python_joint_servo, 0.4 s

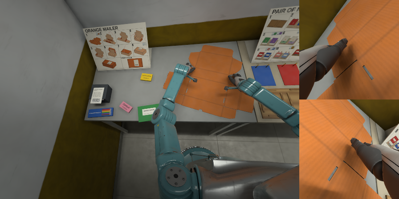R joints 49 19 -54 88 13 -87 67, 555 -132 816, -7 2 -100, 94 -32 -7, 30, tips 55 104 74, 27 143 97, 5 154 101. L joints 57 12 -39 55 33 -60 5, 652 153 816, -7 3 -100, -95 32 8, 29, tips 55 -104 74, 26 -141 100, 4 -154 101. Torso joints 305. Base. Camera 149 251 1648, 37 16 -91, 5 -99 -15
right.servo_j([0.847, 0.331, -0.949, 1.533, 0.225, -1.513, 1.170])
right.gripper.move(0.030)
right.move_thumb(0.055, 0.104, 0.074)
right.move_index(0.027, 0.143, 0.097)
right.move_middle(0.005, 0.154, 0.101)
left.servo_j([0.993, 0.214, -0.683, 0.962, 0.580, -1.054, 0.081])
left.gripper.move(0.029)
left.move_thumb(0.055, -0.104, 0.074)
left.move_index(0.026, -0.141, 0.100)
left.move_middle(0.004, -0.154, 0.101)
torso.move(0.305)
base.move(0.000, 0.000, 0.000)

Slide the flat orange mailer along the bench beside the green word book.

right.servo_j([0.796, 0.376, -0.955, 1.656, 0.229, -1.541, 1.165])
right.gripper.move(0.029)
right.move_middle(0.005, 0.151, 0.104)
left.servo_j([0.864, 0.308, -0.674, 1.250, 0.521, -1.170, 0.228])
left.gripper.move(0.028)
left.move_thumb(0.056, -0.104, 0.075)
left.move_index(0.026, -0.144, 0.096)
left.move_middle(0.005, -0.152, 0.104)
